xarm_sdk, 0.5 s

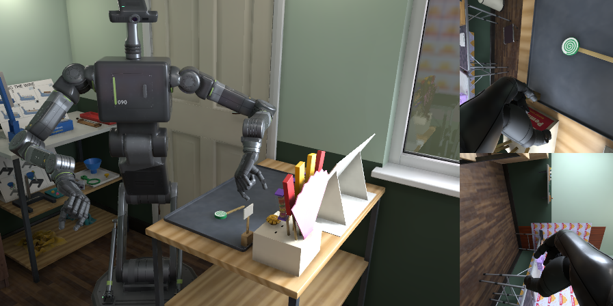R 601 -119 133, 72 -19 -67, 38 91 15, 22, tips 15 21 125, 15 73 126, 6 43 74, -10 40 66, -21 39 60. L 397 461 141, 24 50 -83, -36 84 40, 39, tips 15 -9 125, 15 -84 125, 6 -44 74, -9 -40 66, -22 -39 59. Base. Camera 1742 286 789, -94 6 -35, 6 100 2
right.set_servo_cartesian([601.0, -119.1, 133.5, 167.3, 46.6, 148.1])
right.set_gripper_position(195)
right.move_thumb(15.2, 21.0, 124.5)
right.move_index(15.1, 72.6, 125.7)
right.move_middle(6.4, 43.4, 73.8)
right.move_ring(-9.7, 40.5, 66.2)
right.move_little(-21.1, 39.3, 59.8)
left.set_servo_cartesian([396.5, 461.0, 141.3, 154.3, 22.5, -167.5])
left.set_gripper_position(346)
left.move_thumb(15.0, -9.5, 124.7)
left.move_index(14.6, -83.6, 125.5)
left.move_middle(6.1, -43.5, 73.9)
left.move_ring(-9.5, -40.3, 65.9)
left.move_little(-21.6, -39.3, 59.1)
base.move(0.0, 0.0, 0.0)

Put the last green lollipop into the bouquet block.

right.set_servo_cartesian([600.8, -118.8, 133.4, 167.3, 46.5, 148.0])
right.set_gripper_position(191)
right.move_thumb(15.4, 20.4, 124.5)
right.move_index(15.0, 72.4, 125.7)
right.move_middle(6.3, 43.6, 74.0)
right.move_little(-20.9, 39.3, 60.0)
left.set_servo_cartesian([369.3, 412.7, 109.4, 163.2, 3.2, -171.7])
left.move_thumb(14.5, -9.5, 124.6)
left.move_index(14.6, -83.8, 125.5)
left.move_middle(6.1, -43.5, 74.0)
left.move_ring(-9.5, -40.3, 66.0)
left.move_little(-21.3, -39.2, 58.5)
